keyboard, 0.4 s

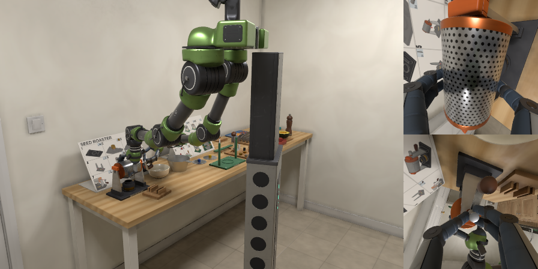R -328 611 1828, -46 49 -74, 89 31 -34, 4, tips 0 -9 144, 12 12 146, -12 12 146. L -419 617 1698, -50 77 40, 61 64 -47, 82, tips 0 49 145, 12 -50 147, -12 -50 147. Base. Camera 1560, 0 24 97, 100 0 0

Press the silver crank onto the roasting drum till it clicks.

R> a3 f3 s4 j1 x4 middle 0 -2 -1 L> x15
